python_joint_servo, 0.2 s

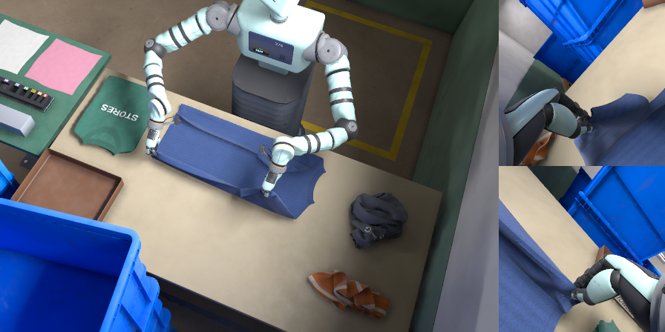R joints 41 56 -36 95 55 -68 62, 589 -300 870, 10 0 -99, 99 0 10, 0, tips 11 29 105, 17 40 105, 3 42 106. L joints 62 45 -39 89 71 -95 73, 620 192 965, 0 0 -100, -100 1 0, 0, tips 12 -30 105, 18 -41 105, 4 -40 105. Torso joints 251. Base. Camera 1421 357 2671, -45 -14 -88, -37 93 5
right.servo_j([0.715, 0.977, -0.634, 1.656, 0.965, -1.190, 1.080])
right.gripper.move(0.000)
right.move_thumb(0.011, 0.029, 0.105)
right.move_index(0.017, 0.040, 0.105)
right.move_middle(0.003, 0.042, 0.106)
left.servo_j([1.077, 0.778, -0.687, 1.559, 1.233, -1.655, 1.272])
left.gripper.move(0.000)
left.move_thumb(0.012, -0.030, 0.105)
left.move_index(0.018, -0.041, 0.105)
left.move_middle(0.004, -0.040, 0.105)
torso.move(0.251)
base.move(0.000, 0.000, 0.000)

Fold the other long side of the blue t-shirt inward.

right.servo_j([0.688, 0.922, -0.665, 1.572, 0.904, -1.114, 1.041])
right.move_thumb(0.017, 0.061, 0.089)
right.move_index(0.015, 0.021, 0.094)
right.move_middle(0.004, 0.030, 0.099)
left.servo_j([1.029, 0.742, -0.715, 1.500, 1.162, -1.566, 1.226])
left.move_thumb(0.017, -0.063, 0.088)
left.move_index(0.015, -0.021, 0.095)
left.move_middle(0.004, -0.031, 0.099)
torso.move(0.277)
